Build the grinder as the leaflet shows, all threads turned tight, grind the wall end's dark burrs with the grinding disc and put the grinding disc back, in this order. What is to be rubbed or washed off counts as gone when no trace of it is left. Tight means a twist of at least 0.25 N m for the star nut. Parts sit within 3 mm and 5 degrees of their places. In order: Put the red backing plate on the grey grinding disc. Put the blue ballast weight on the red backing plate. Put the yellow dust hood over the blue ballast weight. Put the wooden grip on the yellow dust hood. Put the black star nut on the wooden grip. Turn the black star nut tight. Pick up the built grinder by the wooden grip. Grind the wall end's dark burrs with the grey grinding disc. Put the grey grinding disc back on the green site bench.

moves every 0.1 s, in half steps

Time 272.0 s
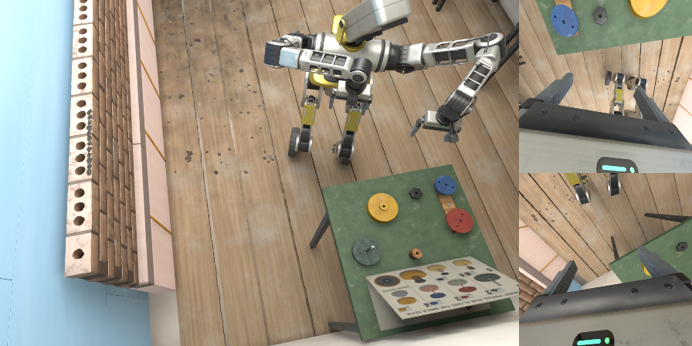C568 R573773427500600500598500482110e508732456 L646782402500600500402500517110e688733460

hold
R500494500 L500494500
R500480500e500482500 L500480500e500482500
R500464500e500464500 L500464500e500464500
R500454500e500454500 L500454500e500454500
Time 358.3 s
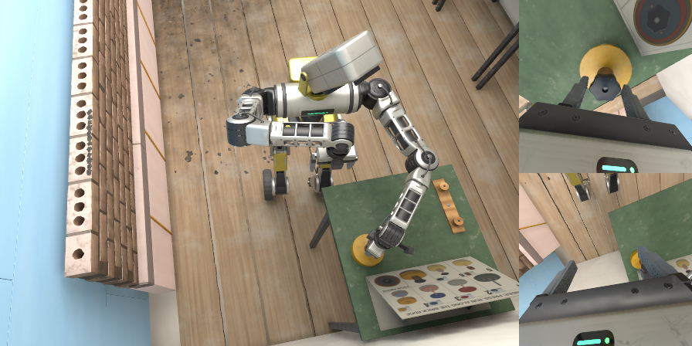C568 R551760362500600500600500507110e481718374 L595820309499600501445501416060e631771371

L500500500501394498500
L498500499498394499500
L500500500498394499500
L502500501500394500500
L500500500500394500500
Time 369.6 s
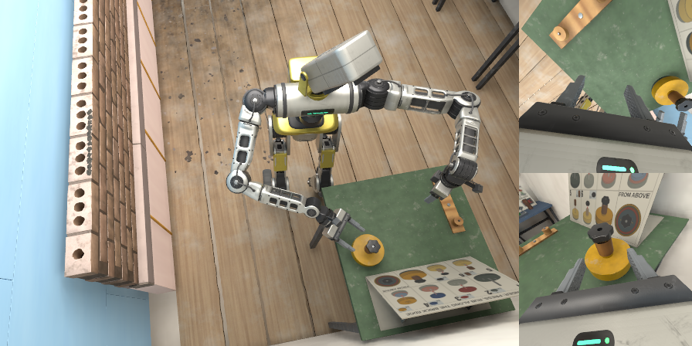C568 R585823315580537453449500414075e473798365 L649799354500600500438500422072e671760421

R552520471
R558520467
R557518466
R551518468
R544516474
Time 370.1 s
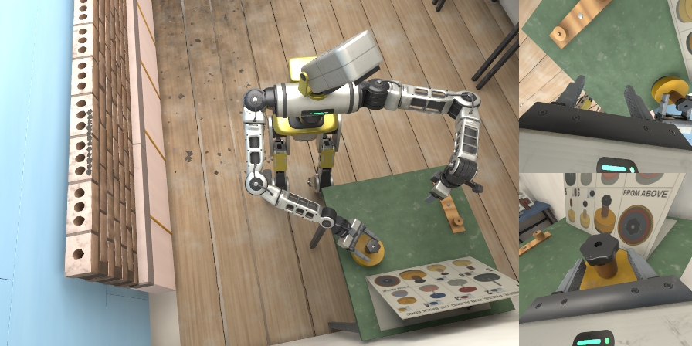C568 R598828307580537453449500414075e491796362 L649799354500600500438500422072e671760421

R532514482
R518514488
R510514493
R503510497
hold
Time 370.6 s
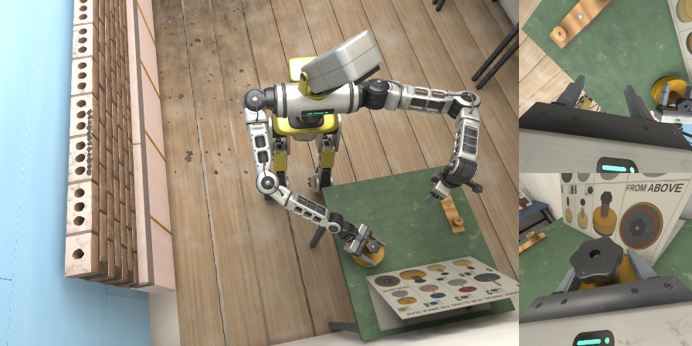C568 R605832303580537453449500414075e499795363 L649799354500600500438500422072e671760421

hold
R498504499500500500460
R498504499500500500460
R498504499500502500460
R500504500500502500460 L500500500
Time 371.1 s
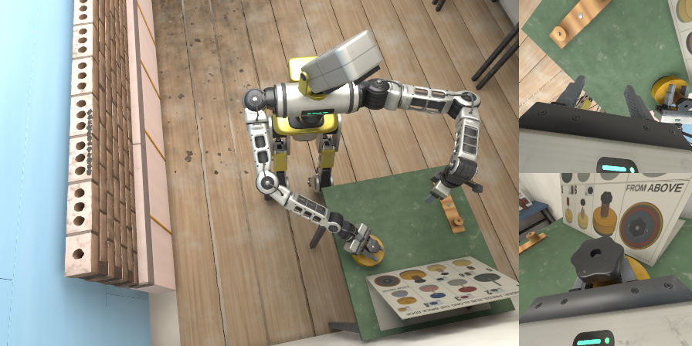C568 R605832303580537453449500414037e499795363 L649799354500600500438500422072e671760421

R498504499500500500490
R498504499500500500490
R498504499500500500490
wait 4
R498496499
R498484499
R491458496500502500500e484474486
R481428489500506500500
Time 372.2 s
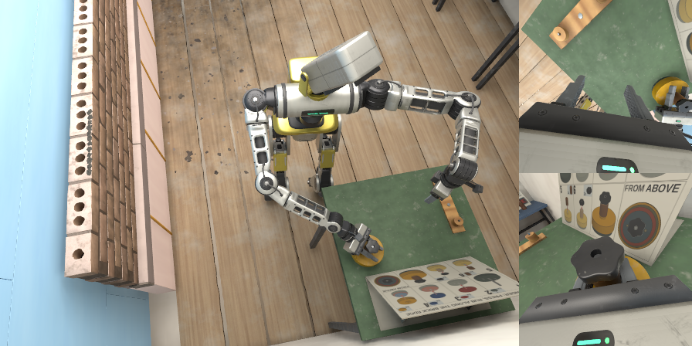C568 R604832303580537452449500414037e497795362 L649799354500600500438500422072e671760421

R459414479498510499500
R431418469500518500500
R407428454500524500500 L499500502
R398436453499526497500e433488499
R393442455498528499500e433490503
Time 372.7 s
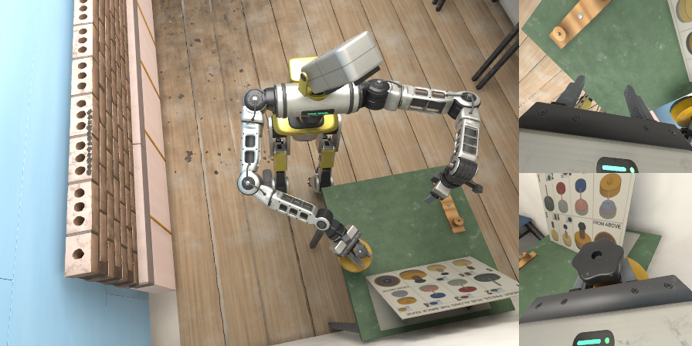C568 R584813293570537439434500425036e481790360 L649799354500600500438500422072e671760421

R392442458498530499500e437488505
R388442461498530499500e438486507
R385444462498530499500e439482510
R383446468500530500500e440478511
R383446472500530500500e443482514
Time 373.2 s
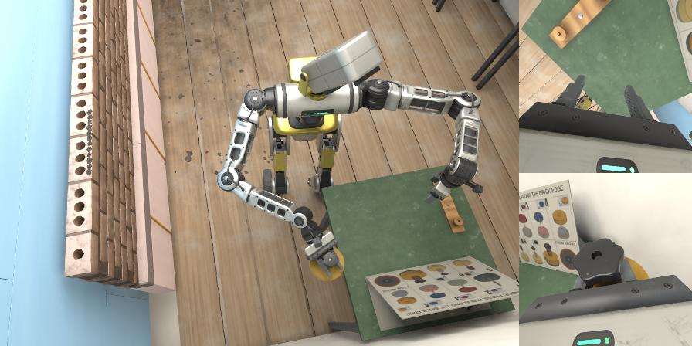C568 R557802284552537423417500444036e464787363 L649799354500600500438500422072e671760421

R382446476498530499500e444480517
R380448479498530499500e446476518
R378450483498532499500e447478520
R376452489498532499500e451480522
R376452493500532500500e448480527
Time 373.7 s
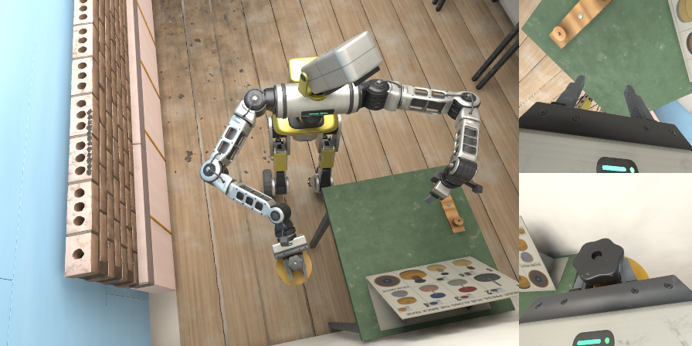C568 R525792278528537411405500470036e450783369 L649799354500600500438500422072e671760421

R375454497500532500500e453478527
R374456503498532499500e454480530
R374458507497534501500e456480531
R372458511499534502500e457480533
R375458516500534500500e458480536
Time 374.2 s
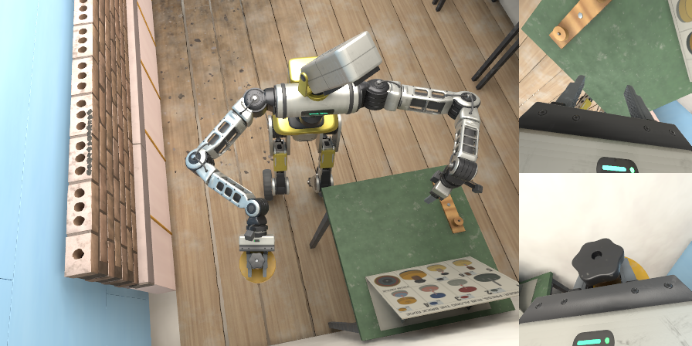C568 R491783278501537407400500499036e437779377 L648799354500600500438500422072e671760421

R374462523498534499500e459478539
R376466528498534499500
R374468532500534500500
R377470535500534500500
R379472540500534500500
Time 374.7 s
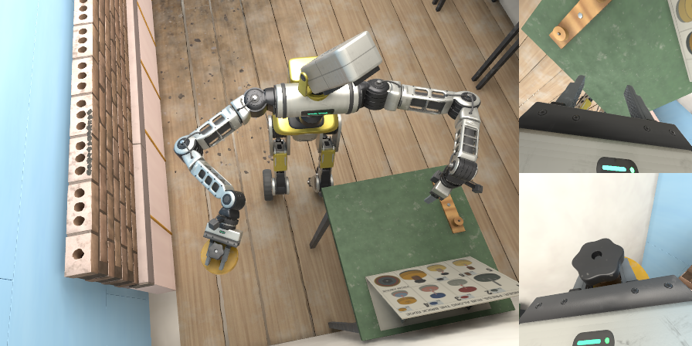C568 R454776285469536412406500533036e427774388 L648799354500600500438500422072e671760421

R382474548500534500500
R384476554500536500500
R385478556500536500500
R386480559500536500500
R388482564500536500500
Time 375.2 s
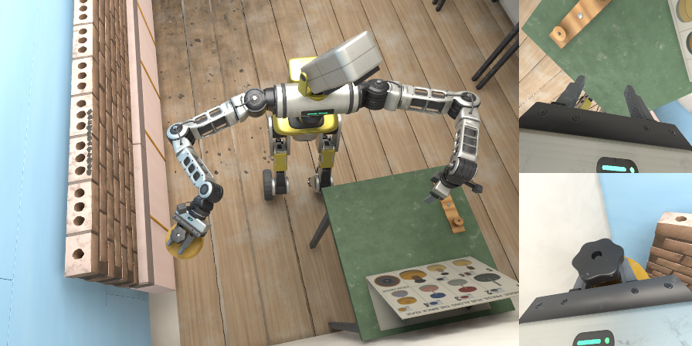C568 R425772297445536425419500559036e420771400 L648799354500600500438500422072e671760421

R392484570500536500500
R397484575502534501500
R400484578501534498500
R402486583501536498500
R405488587500536500500
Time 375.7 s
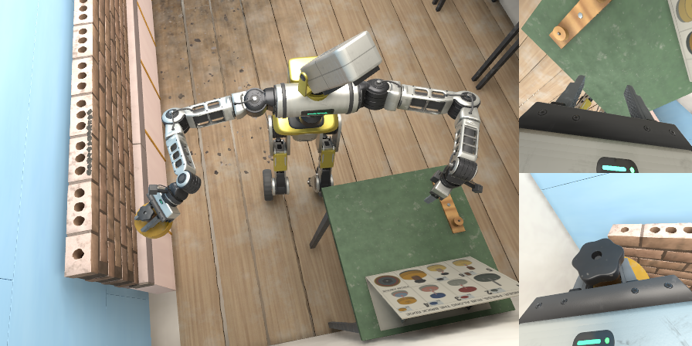C568 R393769318422536449446500584036e415767413 L648799354500600500438500422072e671760421

R408490588500536500500
R413490593500536500500
R418492597501536498500
R424492597501536498500
R433492593501534498500
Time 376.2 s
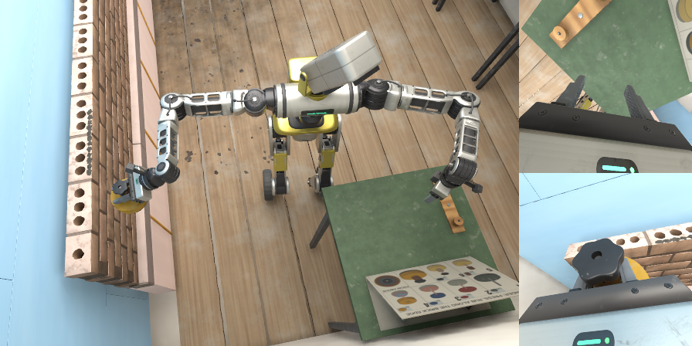C568 R368768343409536478477500597036e413763426 L648799354500600500438500422072e671760421

R452492568500524500500e498494525
R472494544500514500500e498504514
R489494519500508500500e500504504
hold
hold
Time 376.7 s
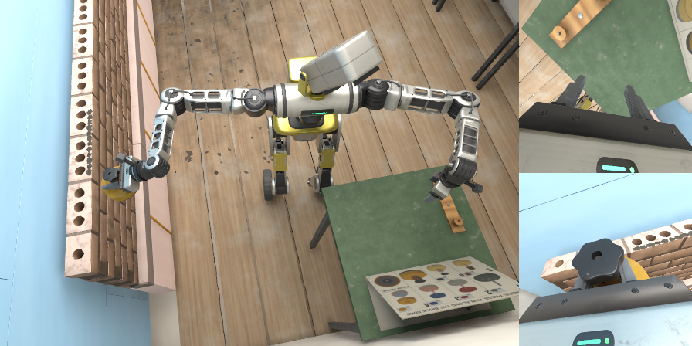C568 R360768353407536490490500599036e413762430 L648799354500600500438500422072e671760421

hold
R504492502499500497500
hold
hold
hold
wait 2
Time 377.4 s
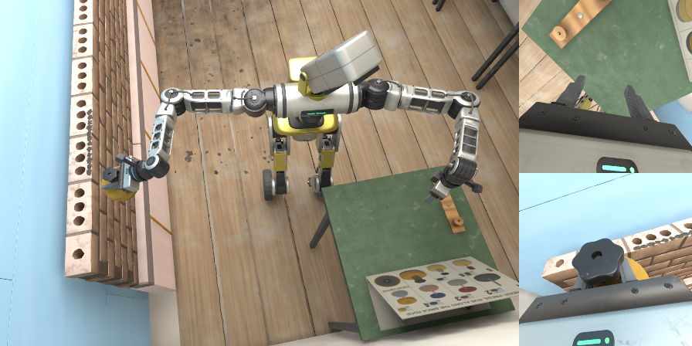C568 R360768353407536490490500599036e413762430 L648799354500600500438500422072e671760421

R507490503
hold
hold
hold
R494496515
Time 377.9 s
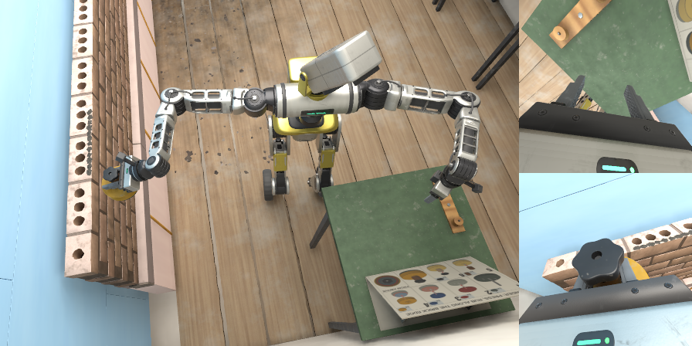C568 R360768354407536490490501599036e413762430 L648799354500600500438500422072e671760421

R482498531496502498500
R461500557493504497500
R446500577489506495500
R438502591487508494500
R436502594487508494500
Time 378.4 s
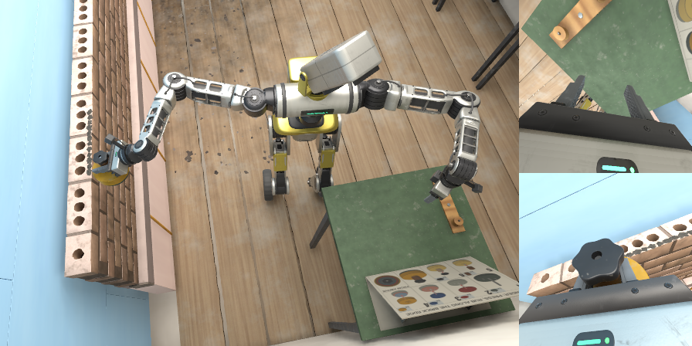C568 R348770369408538491494508599036e415758444 L648799354500600500438500422072e671760421

R434502593487508494500
R434502593487508494500
R436504594487508494500e515504546
R436504594487508494500
R434504593487508494500
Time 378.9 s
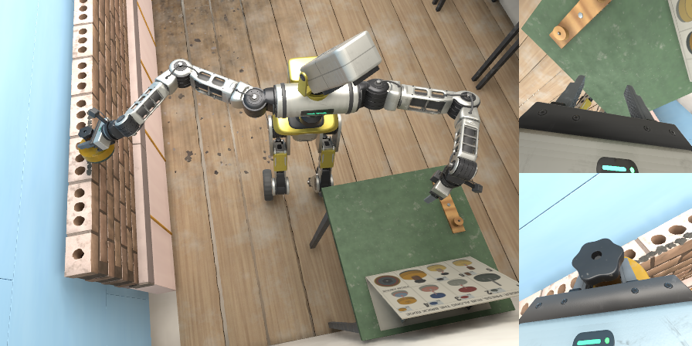C568 R327773396409541493503521598036e419758458 L648799354500600500438500422072e671760421

R435502592487508494500
R437502592487508494500
R438502591486508496500
R442504590488508497500
R452508588489506495500
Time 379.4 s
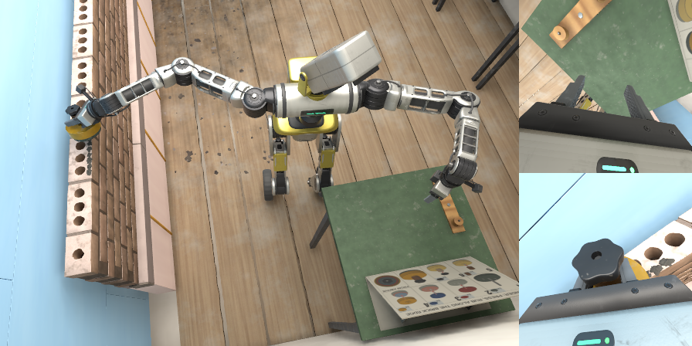C568 R311776419410543495510531595036e420759462 L648798354500600500438500422072e671760421

R468510582494504495500
R481510572
R492508551498502499500
R499504532
R504496511
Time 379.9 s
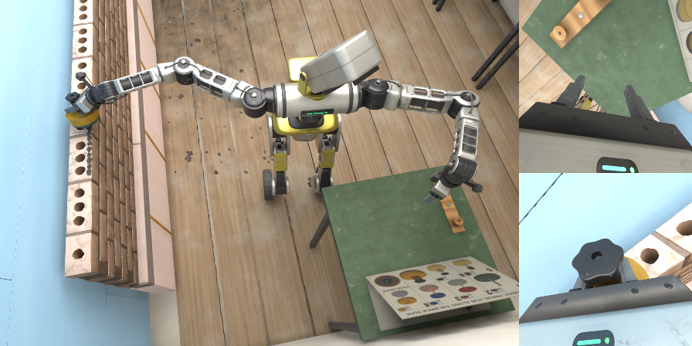C568 R304780436410544497513533593036e421761464 L648798354500600500438500422072e671760421

R505492502
hold
hold
R504492500496500498500
hold
hold
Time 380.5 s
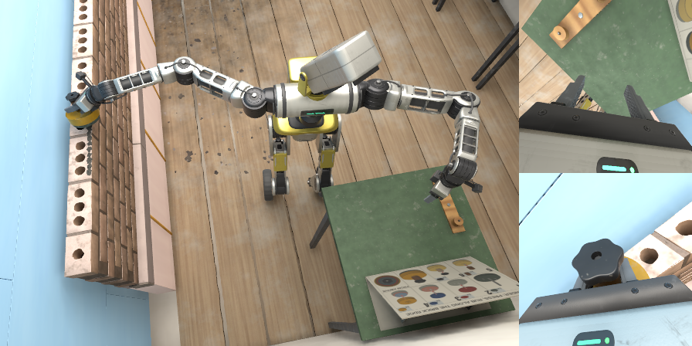C568 R304780437410544496513534593036e421761464 L648799354500600500438500422072e671760421

hold
hold
hold
R505492498
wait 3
R478514495
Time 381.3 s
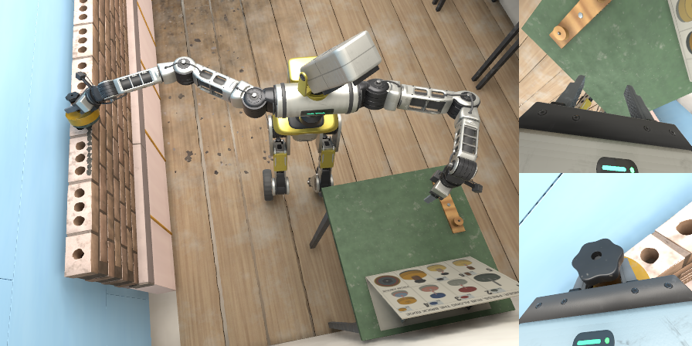C568 R304780436410544496513534593036e421761464 L648799354500600500438500422072e671760421

R460532491
R494528495
R533522510497502501490e524508554 L496498500501500498500
R556518523496502500490e539512579 Le500502496
R560522522495502496490e537508569
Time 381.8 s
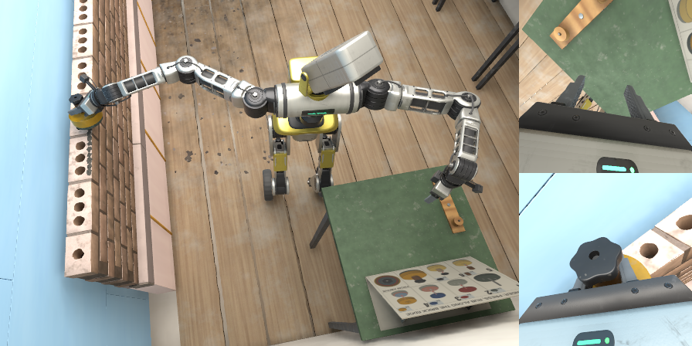C568 R309782436410543496512533594037e422763466 L649799354500600500438500422072e671760420

R511522514496502494490 Le499492502
R461520500496502494490
R432520491498502495490
R434518490
R477518503
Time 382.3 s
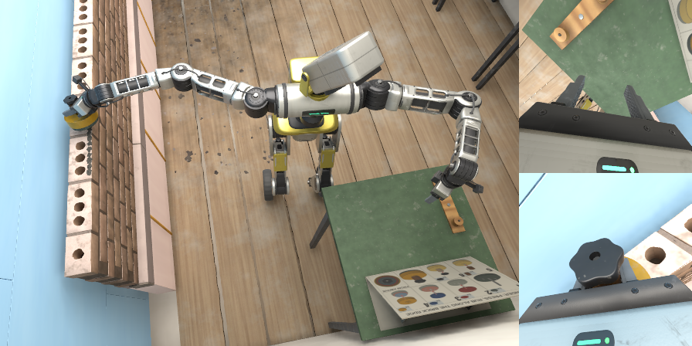C568 R301783434411546497514533593036e418763457 L649799354500600500438500422072e671759421

R528516517
R558514526
R563520526
R512518516
R461516500498502495500
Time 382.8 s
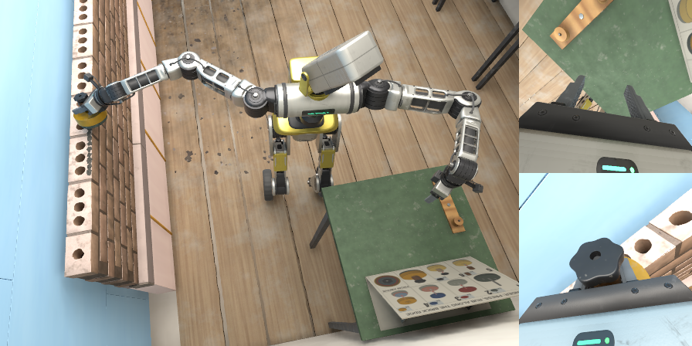C568 R309783436411545496513534593037e424762469 L649799354500600500438500422072e671759421

R432514491
R428514494
R473516508
R529514517e524506554 Le501500498
R558514526
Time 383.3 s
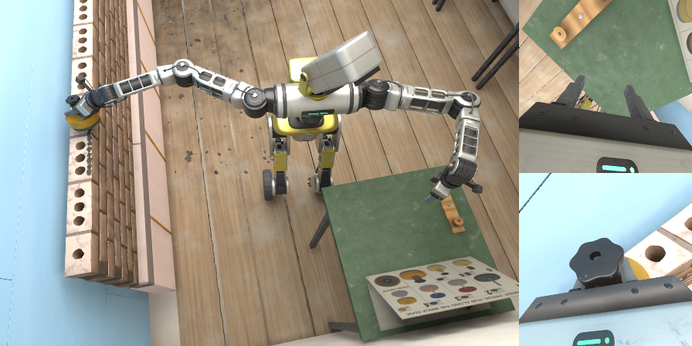C568 R305782434410543495512534593037e420762462 L649799354500600500438500422072e671759421

R560518527
R511518516
R466512498
R463492479
R475478467498498504500
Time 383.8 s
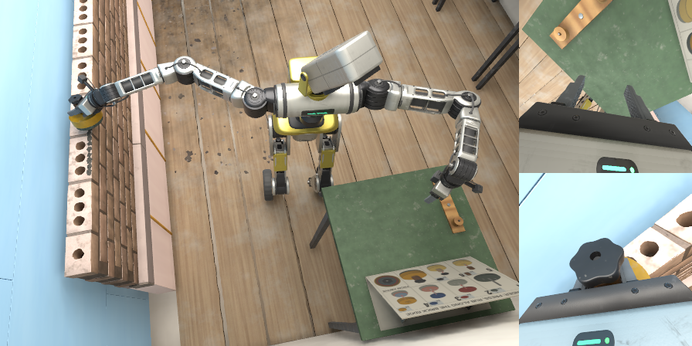C568 R305783434411546497514533593036e421761464 L648799354500600500438501422072e671759421

R472494465
R469514471
R499520487
R538518499496500500490
R562516512495502498490
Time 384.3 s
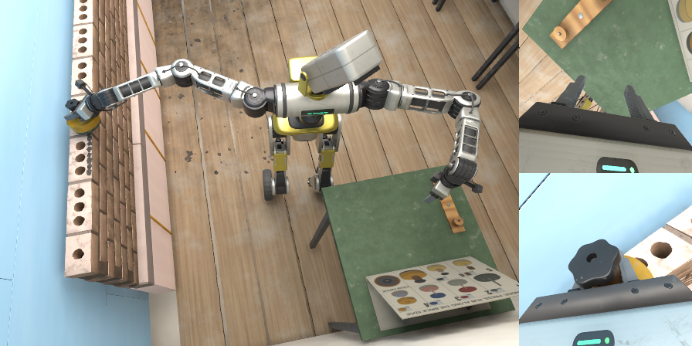C568 R306783431410543496511532594039e420761461 L648799354500600500438500422072e671759421

R564516509493502497490
R518516495
R468518484
R438518477
R436516476
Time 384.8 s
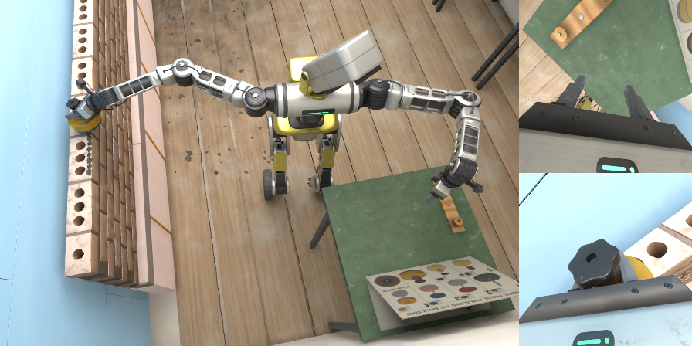C568 R303783431410544497513531594039e420760461 L649799354500600500438500422072e671759421

R486514483
R536510494
R564512504e535502575
R566514505
R518516493
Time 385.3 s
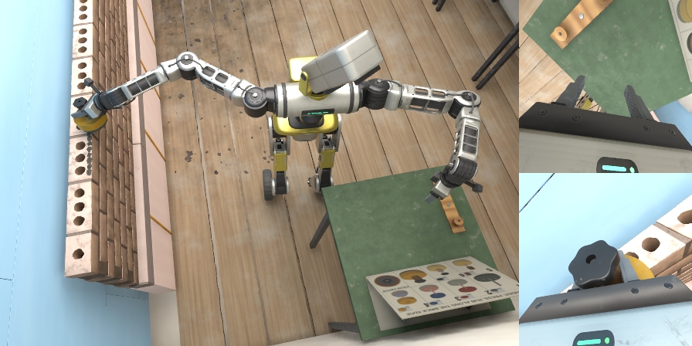C568 R311782432409541496511532594040e424760468 L649799354500600500438500422072e671759421

R468518484
R438518477
R436516476
R487514485
R537512497
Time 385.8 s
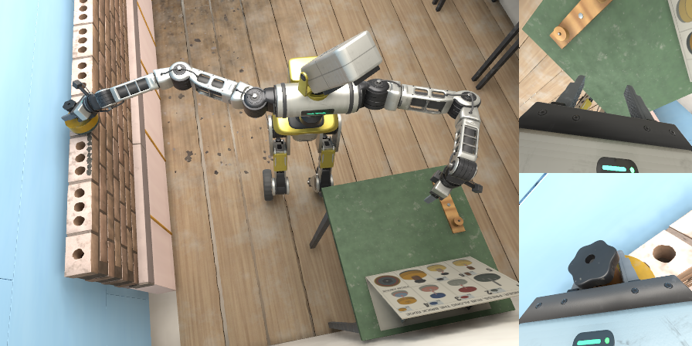C568 R302783430410542496510531595040e418761457 L648799354500600500438500422072e671759421

R566512505
R566514505
R518516493
R473514482
R468496464
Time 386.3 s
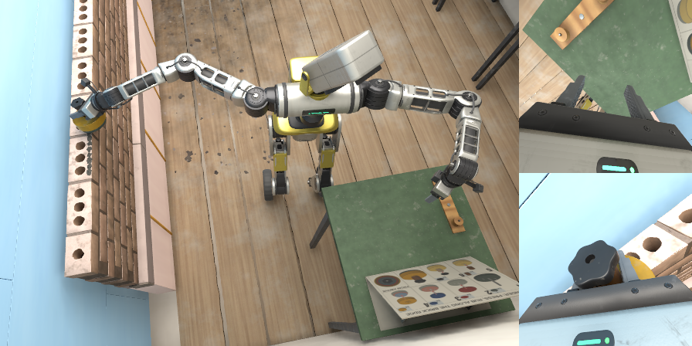C568 R307783431410544497513532594040e422759465 L649799354500600500438500422072e671759421

R481480450
R479494453494498499500
R467518466496498500490
R497528488496500498490
R539522502496500498490
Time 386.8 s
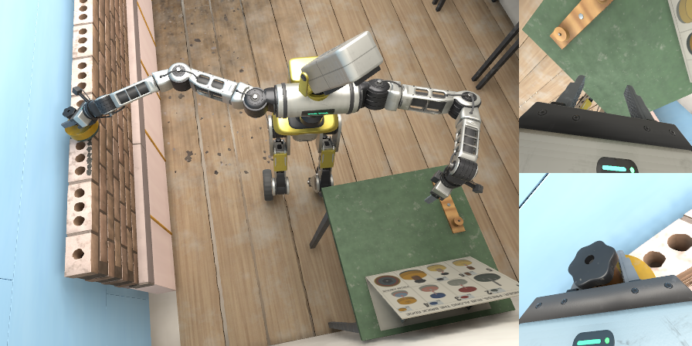C568 R303783422410544495511532594041e418759455 L649799354500600500438500422072e671759421

R560514518495502498490e533504574
R562516514494502495490e528504561
R518516495494500495490
R469516482 L499500497
R438516477
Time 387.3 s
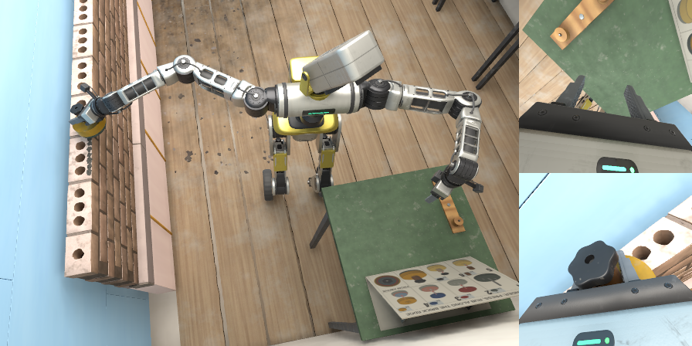C568 R308783425410544496512532594041e421759463 L649799354500600500438500422072e671759421

R437516479495500498490
R485514489494500499490
R534510498493498501490
R564510504
R568514509
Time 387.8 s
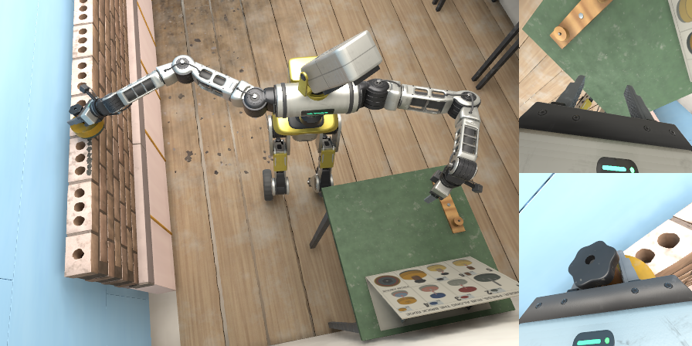C568 R310783425409541495509532594040e421758463 L649799354500600500438500422072e671759421

R522516499
R469518486
R438518477
R437516479
R485514489
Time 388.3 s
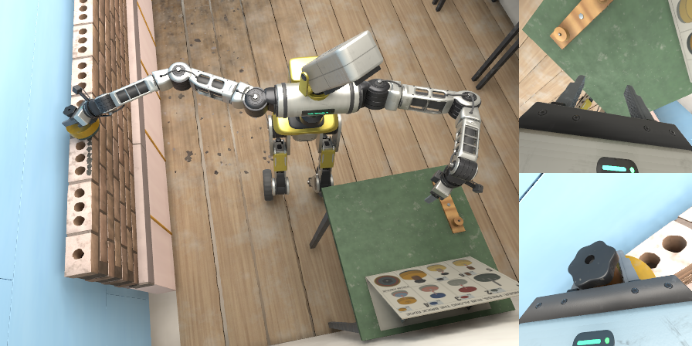C568 R303783424411545496512531594041e418759455 L649799354500600500438500422072e671759421

R534510498
R563510506e528500569
R567514508e530502561
R521516498e507504514
R475514482e479500462
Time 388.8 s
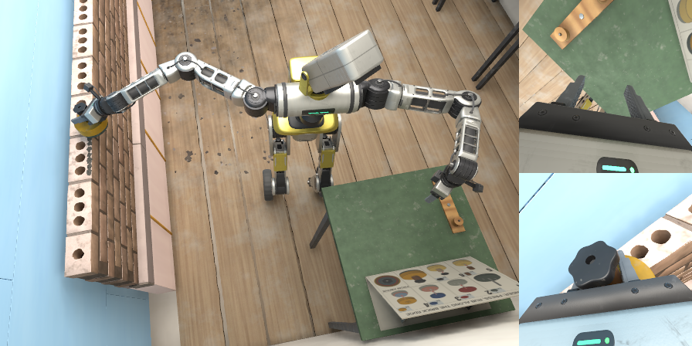C568 R311783426410543496511532594041e423759466 L649799354500600500438500422072e671759421

R468496464
R485476454
R504472467
R509480489496500500490
R505490502496500498490
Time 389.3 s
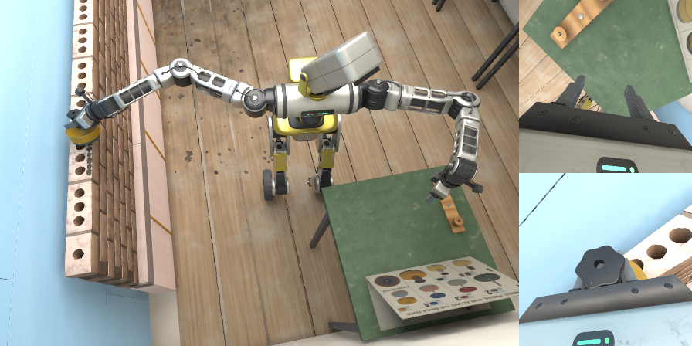C568 R308780418410544495511533594037e419757458 L649799354500600500438500422072e671760421

R503496503496500498490
R503496503498500499490
hold
hold
R477518492
R459536484
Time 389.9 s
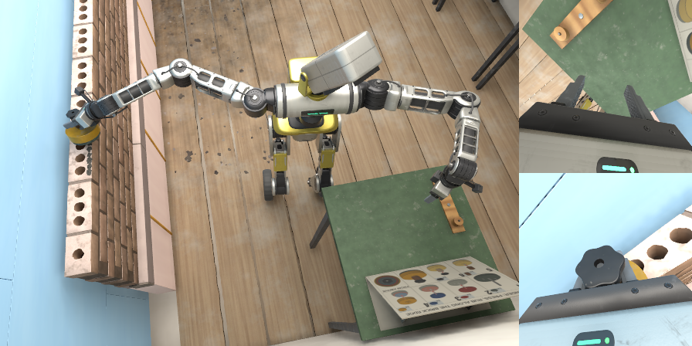C568 R307780419410544494511534593036e418758456 L648799354500600500438500422072e671759421

R490538489
R531528503497500501490
R556518516496500500490
R556518516496500498490
R515528505
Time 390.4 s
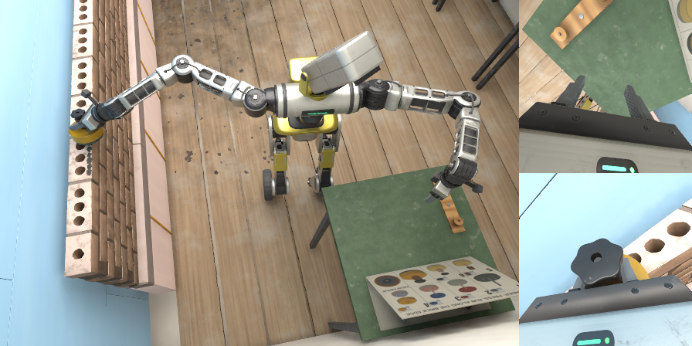C568 R313782418409541494509533594037e422757463 L649799354500600500438500422072e671760421

R466522493498502495500
R433520488
R434518490
R478516501
R525514509
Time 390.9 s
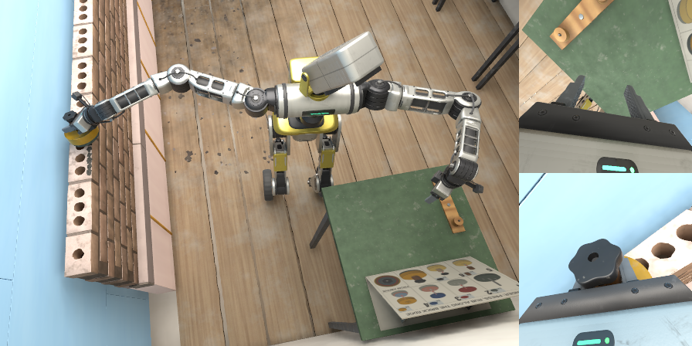C568 R305783416411546496512532594037e417758453 L649799354500600500438500422072e671760421

R553516515e526500569
R561520516
R517524505
R463520495
R433520488
